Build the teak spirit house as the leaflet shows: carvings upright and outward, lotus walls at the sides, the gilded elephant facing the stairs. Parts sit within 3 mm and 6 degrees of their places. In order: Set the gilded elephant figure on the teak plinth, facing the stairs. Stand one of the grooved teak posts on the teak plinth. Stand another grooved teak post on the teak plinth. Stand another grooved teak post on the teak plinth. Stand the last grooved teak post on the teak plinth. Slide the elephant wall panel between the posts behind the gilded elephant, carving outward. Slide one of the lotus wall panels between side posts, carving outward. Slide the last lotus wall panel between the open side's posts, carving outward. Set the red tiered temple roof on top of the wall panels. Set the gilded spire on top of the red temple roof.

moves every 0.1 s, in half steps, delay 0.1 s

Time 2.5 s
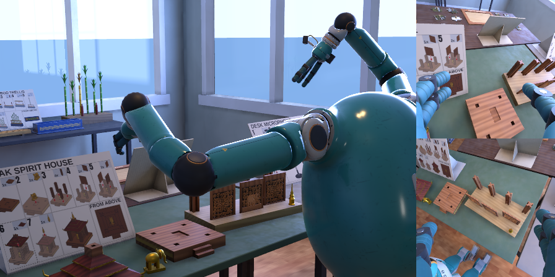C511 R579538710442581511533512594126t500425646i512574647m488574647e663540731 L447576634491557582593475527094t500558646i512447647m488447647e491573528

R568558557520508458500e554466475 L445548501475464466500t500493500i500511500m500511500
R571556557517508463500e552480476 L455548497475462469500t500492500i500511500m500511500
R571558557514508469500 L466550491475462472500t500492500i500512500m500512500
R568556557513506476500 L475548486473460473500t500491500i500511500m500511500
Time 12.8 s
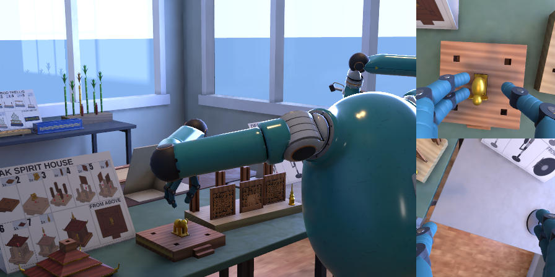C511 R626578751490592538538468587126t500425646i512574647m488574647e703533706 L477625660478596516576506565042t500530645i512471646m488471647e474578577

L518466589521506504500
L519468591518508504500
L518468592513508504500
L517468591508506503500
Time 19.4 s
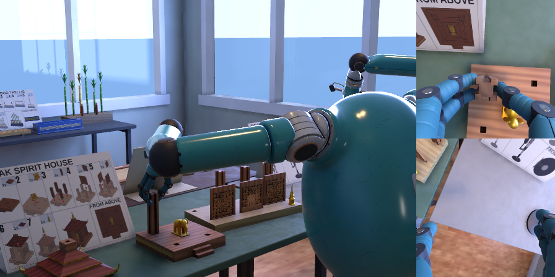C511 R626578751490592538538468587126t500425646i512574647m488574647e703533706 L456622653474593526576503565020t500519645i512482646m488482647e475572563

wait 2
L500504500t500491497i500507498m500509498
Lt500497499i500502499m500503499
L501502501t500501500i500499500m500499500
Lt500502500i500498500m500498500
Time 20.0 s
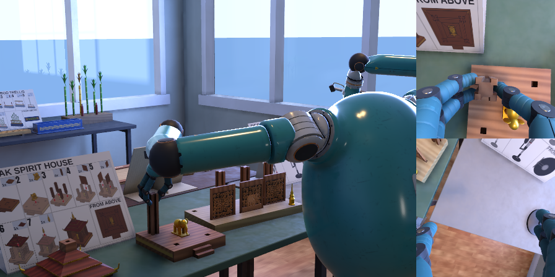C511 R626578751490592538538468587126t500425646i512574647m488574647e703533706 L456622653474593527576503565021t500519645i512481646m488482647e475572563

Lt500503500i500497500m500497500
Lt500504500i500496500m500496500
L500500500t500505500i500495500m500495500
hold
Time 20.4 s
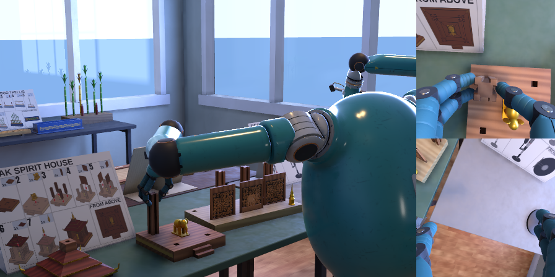C511 R626578751490592538538468587126t500425646i512574647m488574647e703533706 L456623653474593526576503565027t500522645i512478646m488478647e475572563

hold
L500486500
L500464500t500501500
L500448503t500504500i500496500m500496499
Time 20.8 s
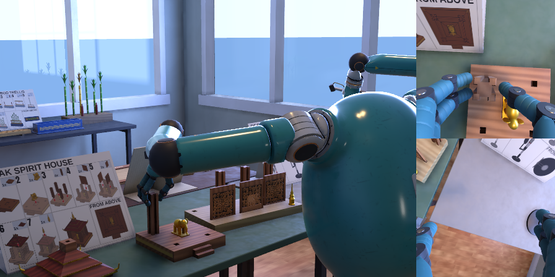C511 R626578751490592538538468587126t500425646i512574647m488574647e703533706 L456622653474593526576503565035t500526645i512475646m488475647e475572563

L503444506
L517450523501500499500i500497500
L538460550504502499500m500499500
L552476569506504500500
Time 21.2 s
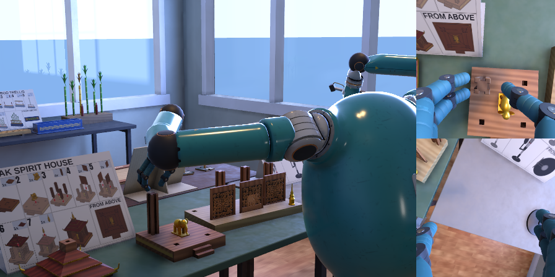C511 R626578751490592538538468587126t500425646i512574647m488574647e703533706 L458610655474593527576502565041t500530645i512471646m488471646e474568566

L559486579506504500500
L562494582506504500500
L562498582506504500500
L562500582506504500500
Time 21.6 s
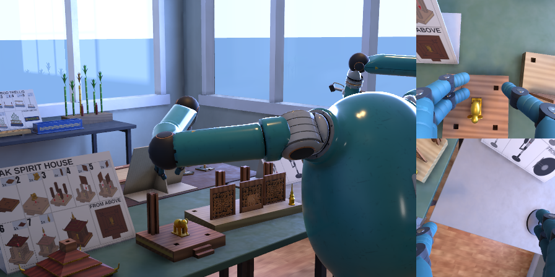C511 R626578751490592538538468587126t500425646i512574647m488574647e703533706 L470606672475592532578499563042t500530645i512471646m488471646e473572582

L563500584506504500500
L563500584503506500500
L562500582
L561498584500504500500
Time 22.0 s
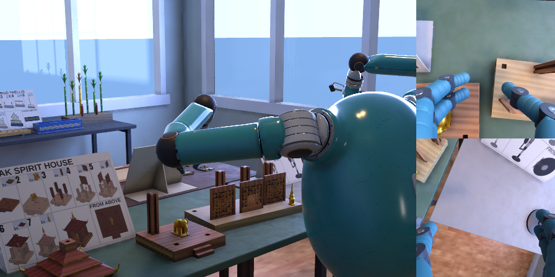C511 R626578751491592538538468587126t500425646i512574647m488574647e703533706 L484606691477591535580497560042t500530645i512471646m488471646e477575602

L562498582
L562500582497504500500
L563504584496504501500
L556508577497502500500
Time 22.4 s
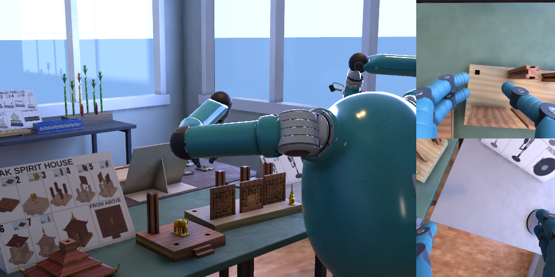C511 R626578751491592538538468587126t500425646i512574647m488574647e703533706 L498606709478591534581498558042t500530645i512471646m488471646e485574622

L548512565497502500500
L537520548
L525526531500502500500
L513524516
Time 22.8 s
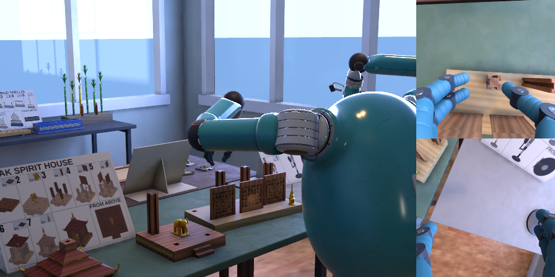C511 R626578751490592538538468587126t500425646i512574647m488574647e703533706 L509609724478592532582500557042t500530645i512471646m488471646e496572637

hold
hold
L500504500
L501522501e501520499
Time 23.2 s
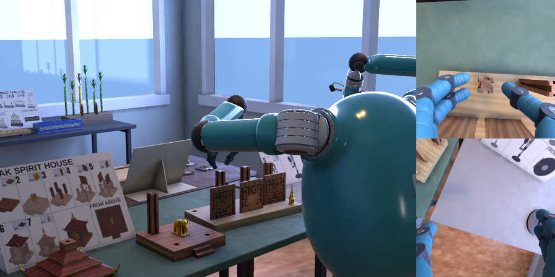C511 R626578751490592538538468587126t500425646i512574647m488574647e703533706 L510612726479592532583500557042t500530645i512471646m488471646e498573638

L503540500501502501500
L501546499
L499538499t500496500i500504500m500504500
L500526500t500495500i500505500
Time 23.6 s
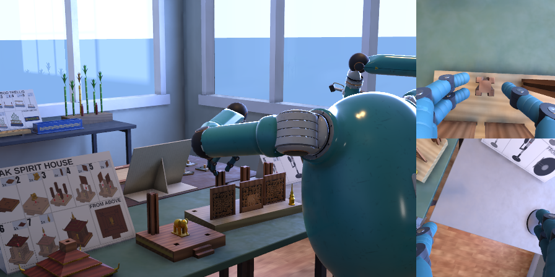C511 R626578751490592538538468587126t500425646i512574647m488574647e703533706 L510619726478592533583500556042t500530645i512471646m488471646e498578637

L500514500t500495500m500505500
L500506500t500495500i500505500m500504500
L500504500t500495500i500505500m500504500
Lt500495500i500505500m500504500
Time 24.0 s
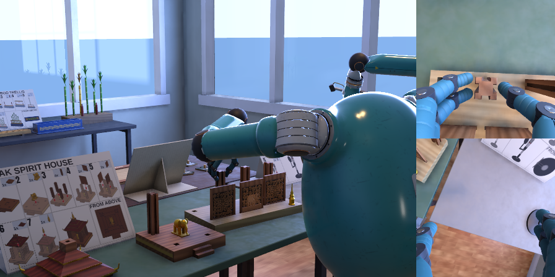C511 R626578751490592538538468587126t500425646i512574647m488574647e703533706 L510623726478592533583500556031t500524645i512476646m488476646e498580637

Lt500495500i500505500m500504500
Lt500495500i500505500m500504500
L500500500t500500499i500499500m500504500
L500498500t500496498i500503499m500502499
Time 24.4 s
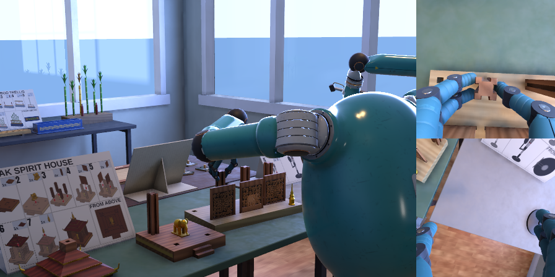C511 R626578751490592538538468587126t500425646i512574647m488574647e703533706 L510623726478592533583500556023t500520646i512480647m488480647e498580637

L500482500t500491497i500506498m500505498
L500462500t500486495i500510497m500508497
L500452500m500509497
L500458500i500511497m500510497
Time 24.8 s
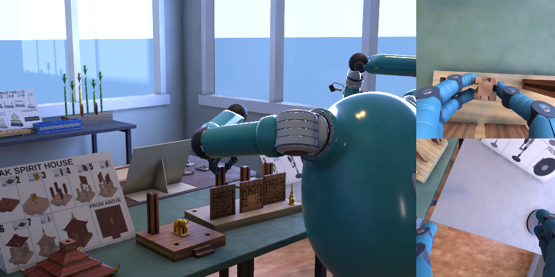C511 R626578751490592538538468587126t500425646i512574647m488574647e703533706 L510618726478592533583500556021t500518645i512481647m488480646e498578637

L500474500
hold
hold
hold
L499472501
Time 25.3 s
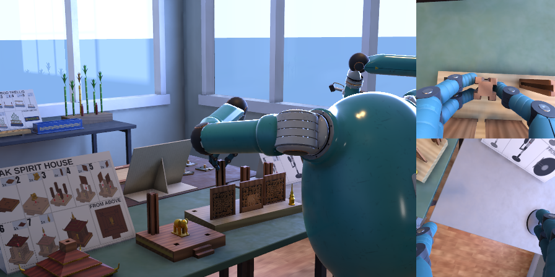C511 R626578751490592538538468587126t500425646i512574647m488574647e703533706 L510614726478592533583500556020t500518645i512481647m488481646e498575638

L497444500
L487422490
L473418476500498500500
L452430457e466474466
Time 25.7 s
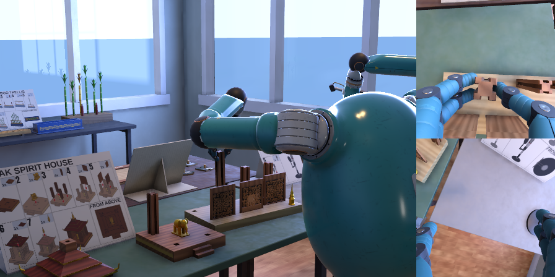C511 R626578751490592538538468587126t500425646i512574647m488574647e703533706 L509603725478592533583500556020t500518645i512481647m488481646e497569638

L432454440500498497500e454492448
L421476432500496497500
L420486428501496499500
L421494426501496499500
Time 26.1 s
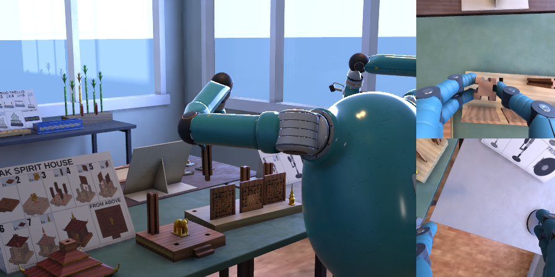C511 R626578751490592538538469587126t500425646i512574647m488574647e703533706 L496592713479592533582498557020t500518645i512481647m488481646e487565627

L427498423501496499500
L431500416
L439500411500496500500
L452502404500496500500e473508405
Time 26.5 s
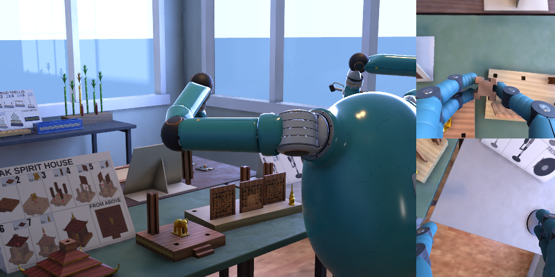C511 R626578751490592538538469587126t500425646i512574647m488574647e703533706 L479591695478591534580497559020t500518645i512481647m488481646e477566608

L465502399500496500500
L478500395497496500500
L489498392497494500500
L503500393496494501500
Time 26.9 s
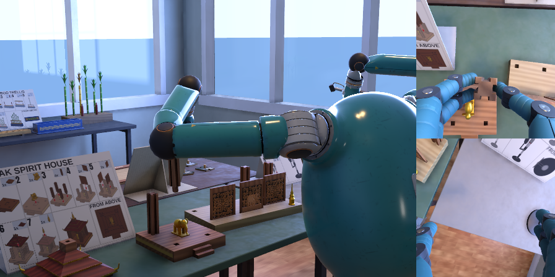C511 R626578751490592538538469587126t500425646i512574647m488574647e703533706 L471591673476591534579498562020t500518645i512481647m488481646e473566586

L510502394496496501500
L512508393497496500500
L513516394497496500500
L513530408496496501500
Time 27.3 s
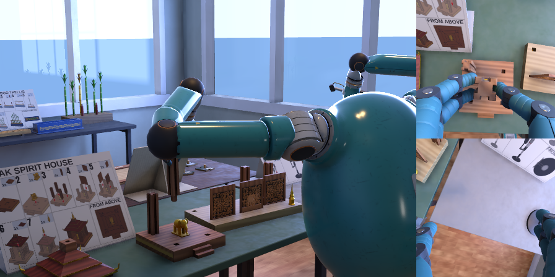C511 R626578751490592538538469587126t500425646i512574647m488574647e703533706 L472592649474591531576500565020t500518645i512481647m488481646e475560561

L510540422499496501500
L509554441497498500500e547424434
L509568466
L503572486
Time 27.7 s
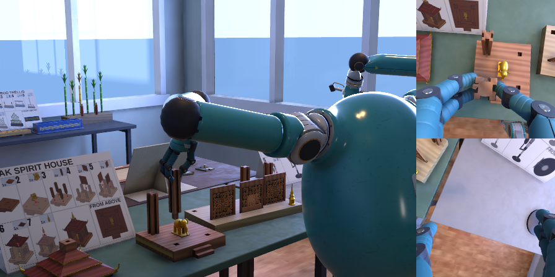C511 R626578750490592538538468587126t500425646i512574647m488574647e703533706 L475600632471591529575502567020t500518645i512481647m488481646e485544541

L500562497
L500536500
L501516499
hold
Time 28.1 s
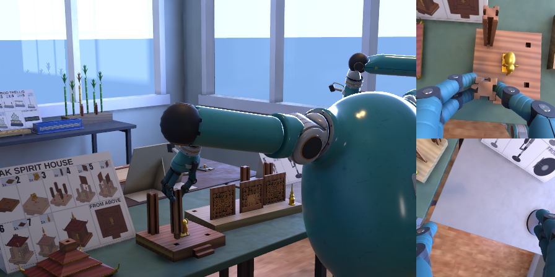C511 R626578751490592538538468587126t500425646i512574647m488574647e703533706 L475613630472592528575502567020t500518645i512481647m488481646e484548540

hold
hold
L499502501501500501500
L499506501503500503500
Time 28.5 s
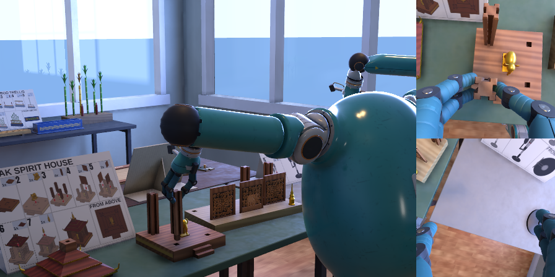C511 R626578751490592538538468587126t500425646i512574647m488574647e703533706 L475614630472592528575502567020t500518645i512481647m488481646e484549540

L500512500
L500516497t500489497i500511496
L500516500
L500516500
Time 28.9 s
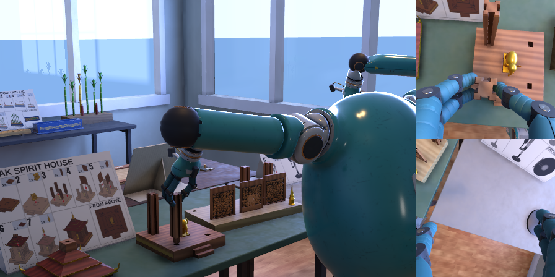C511 R626578751490592538538468587126t500425646i512574647m488574647e703533706 L475617630471591529575503567020t500518645i512481647m488481646e484550540

L500518500
L501526499
L499530499
L500530497
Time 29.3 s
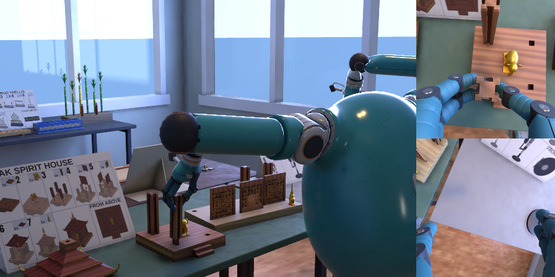C511 R627578751490592538538468587126t500425646i512574647m488574647e703533706 L475620631470591530575503567020t500519646i512482646m488481646e483553540

L500522497
hold
hold
L499490499
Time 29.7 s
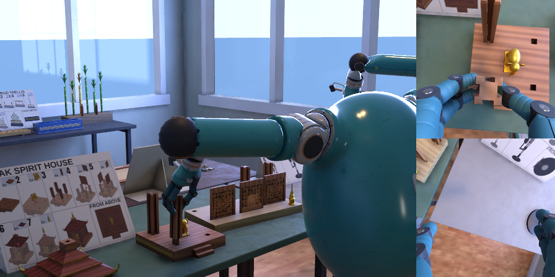C511 R627578751490592538538468587126t500425646i512574647m488574647e703533706 L475622630470591530575502567020t500519646i512482646m488481646e483556540

L497476497
L499478499
hold
hold
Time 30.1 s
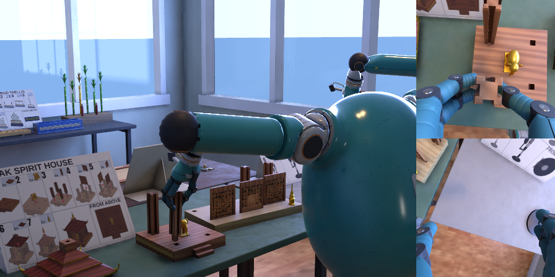C511 R626578751490592538538468587126t500425646i512574647m488574647e703533706 L475619630471591529575503567020t500519646i512482646m488481646e484552540

hold
L497504500504500496500
L496506499509500492500
L496508499t500487495i500509497
L500512500
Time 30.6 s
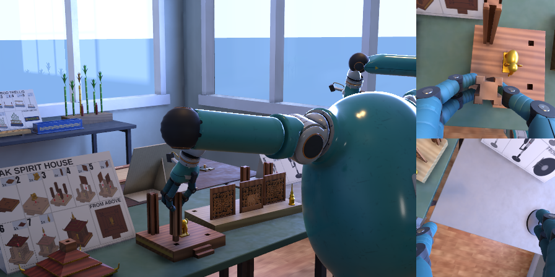C511 R626578751490592538538468587126t500425646i512574647m488574647e703533706 L475620630473591532574498567020t500519646i512482646m488481646e485549539

L500518500
L500518500500502500500
L500518500
L500520500
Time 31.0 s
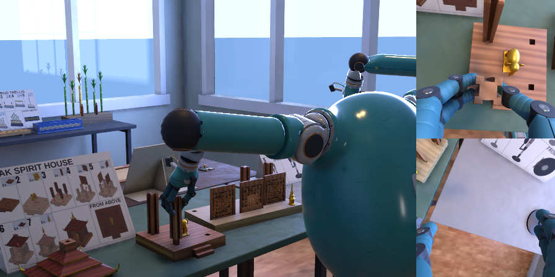C511 R626578751490592538538468587126t500425646i512574647m488574647e703533706 L475623630474591533575497566020t500519646i512482646m488481646e485551539

L500524500
L501522501
L500514500
L501508499
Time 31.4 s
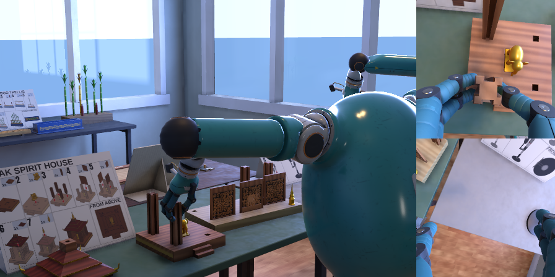C511 R626578751490592538538468587126t500425646i512574647m488574647e703533706 L475628630474591533575497566020t500519646i512482646m488481646e484556539

hold
hold
L500504500t500491497i500507498m500507498
Lt500497499i500502499m500502499
L499504499t500501500i500499500m500499500
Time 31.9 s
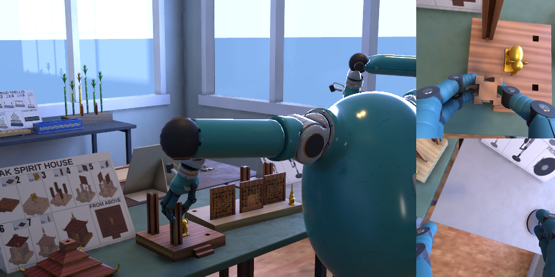C511 R626578751490592538538468587126t500425646i512574647m488574647e703533706 L475628630474591533575497566020t500519645i512482646m488481646e484556539

Lt500502500i500498500m500498500
L500502500t500503500i500497500m500497500
Lt500504500i500496500m500496500
Lt500506500i500495500m500495500
